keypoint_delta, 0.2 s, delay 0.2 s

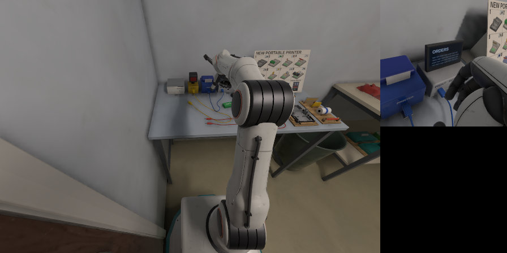R 189 465 805, -21 94 27, 76 -2 66, 28, tips 23 32 154, 23 101 156, 9 62 106, -14 57 93, -30 55 85. Base. Camera 562, 0 73 68, 100 0 0

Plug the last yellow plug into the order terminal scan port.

R522499487500503464484503490t500500500i500500500m500500500r500500499l501500500 B500500500
